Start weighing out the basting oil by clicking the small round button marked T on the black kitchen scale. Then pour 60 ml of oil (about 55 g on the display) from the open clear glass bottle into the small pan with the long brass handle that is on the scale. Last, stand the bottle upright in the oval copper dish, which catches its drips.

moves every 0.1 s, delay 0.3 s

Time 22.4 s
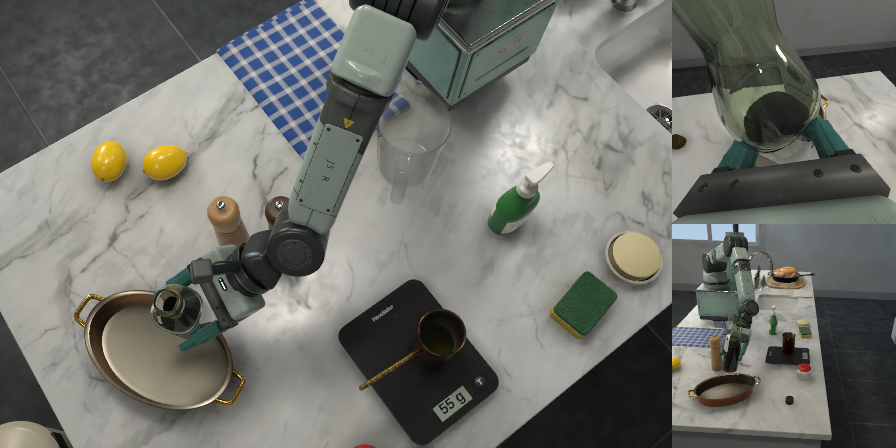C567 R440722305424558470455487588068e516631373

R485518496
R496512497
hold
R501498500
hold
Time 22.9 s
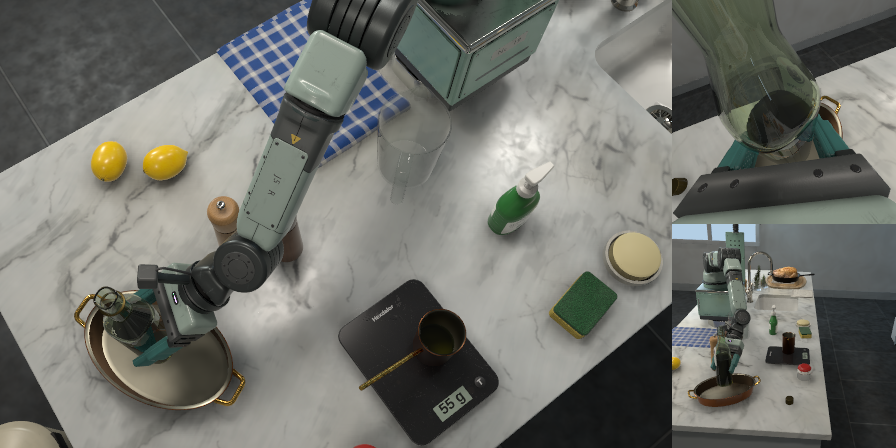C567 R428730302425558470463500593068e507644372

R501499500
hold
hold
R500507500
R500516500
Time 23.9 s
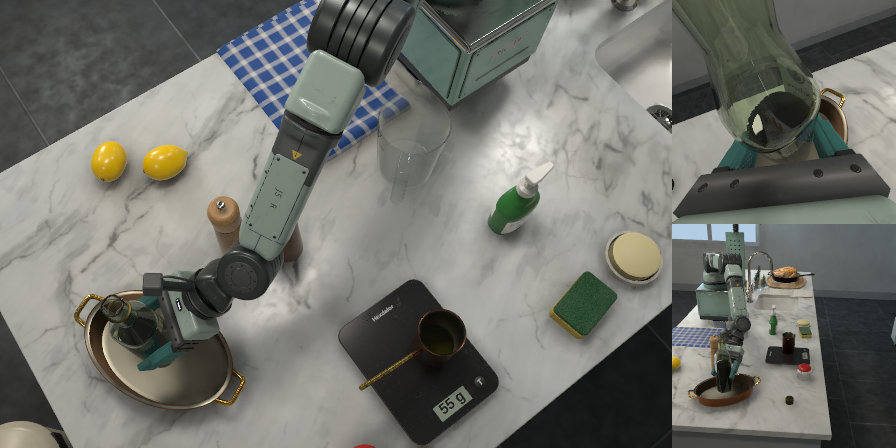C567 R428738302425558470463500593068e507651371

hold
hold
R500500500500500500526
hold
hold
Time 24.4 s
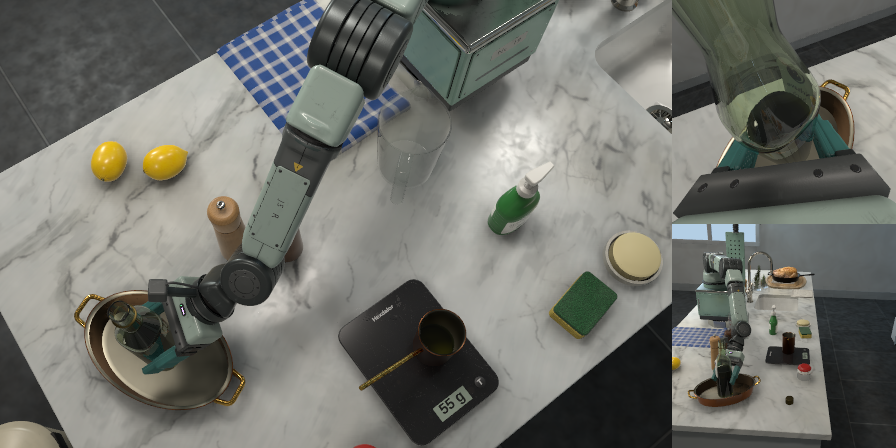C567 R428742302424558470463500593068e507654370

hold
R501501500
R506497502
R513491505
R521483509e512470500
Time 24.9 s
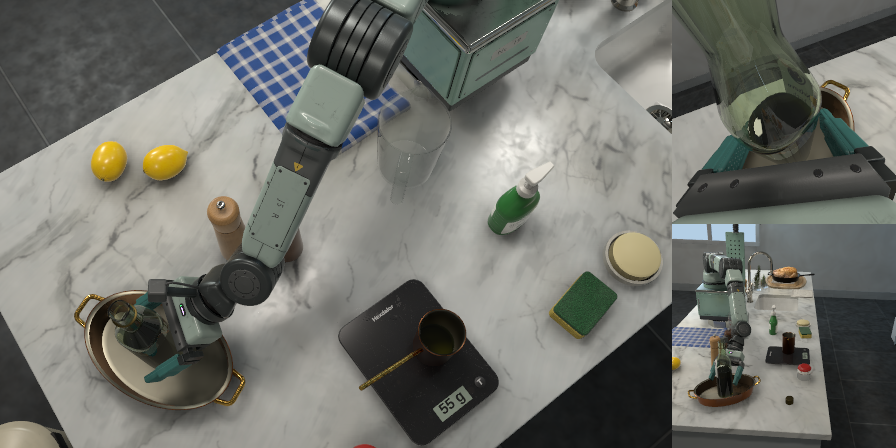C567 R428741301424558470463500593094e507654370

R528478512
R533473513
R534471514
R531470513
R528470512
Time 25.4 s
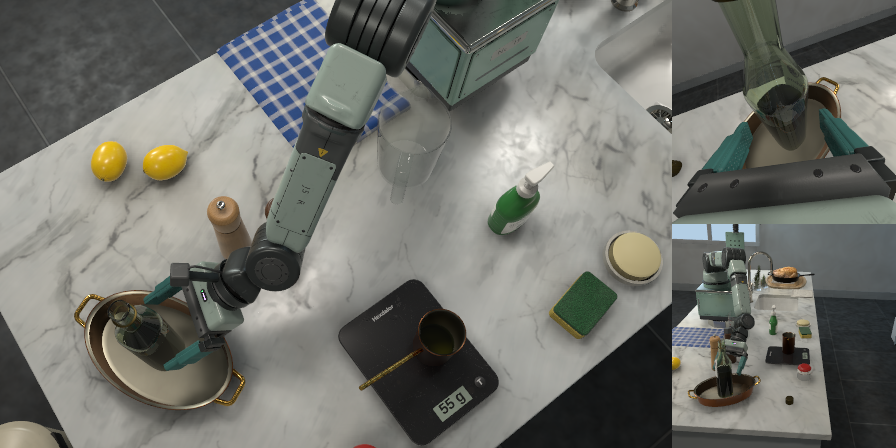C567 R440732306424558469462500593094e514638370

R519476509
R512483505
R505491503
hold
hold
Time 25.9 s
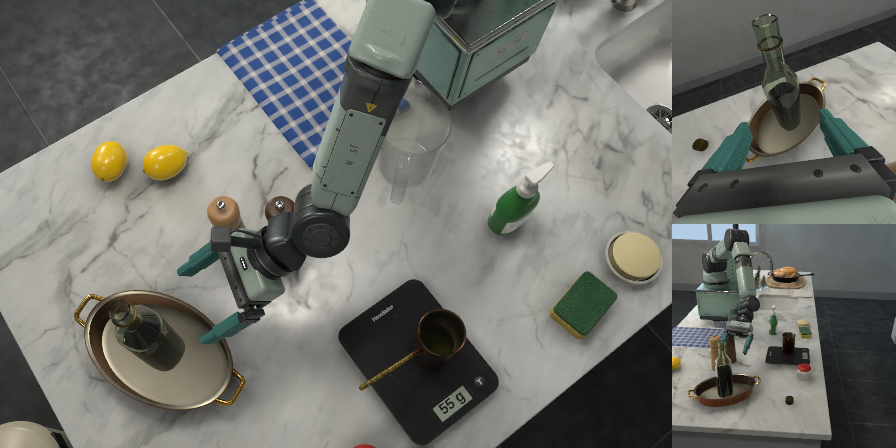C567 R452719311424558469463500593094e523622374

R500500499
hold
hold
hold
hold
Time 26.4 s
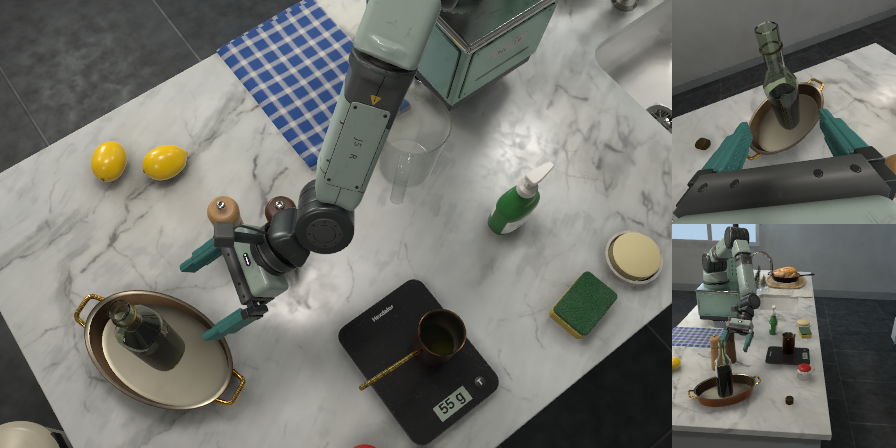C567 R452718311424558470463500593094e523621375

hold
hold
hold
hold
hold
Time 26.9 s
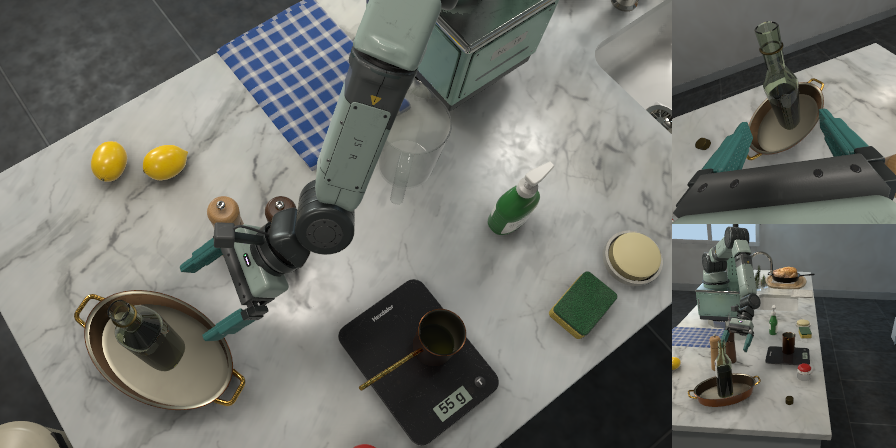C567 R452718311424558470463500593094e523621375

hold
hold
hold
hold
hold
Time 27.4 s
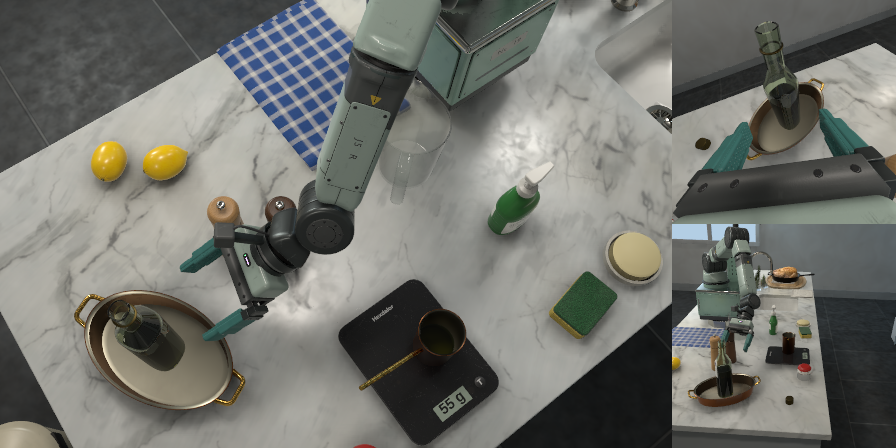C567 R452718311424558470463500593094e523621375

done
